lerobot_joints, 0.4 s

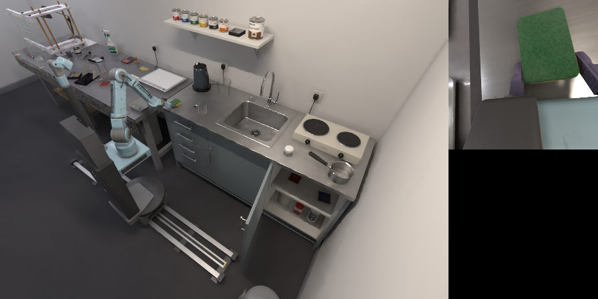R joints -40 30 -37 134 1 -44 36, 577 67 403, 85 4 -53, 5 -100 0, 72. Torso joints 459. Base. Camera -413 -1356 1558, 53 44 -72, 63 -78 -1
{"j1.pos": -39.6, "j2.pos": 30.5, "j3.pos": -37.0, "j4.pos": 134.0, "j5.pos": 1.2, "j6.pos": -43.8, "j7.pos": 36.4, "grip.pos": 99, "t1.pos": 458.8, "forward.pos": 0.0, "left.pos": 0.0, "turn_left.pos": 0.0}

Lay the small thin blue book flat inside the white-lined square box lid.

{"j1.pos": -39.3, "j2.pos": 30.8, "j3.pos": -36.9, "j4.pos": 133.8, "j5.pos": 1.3, "j6.pos": -44.0, "j7.pos": 36.5, "grip.pos": 99, "t1.pos": 458.8, "forward.pos": 0.0, "left.pos": 0.0, "turn_left.pos": 0.0}
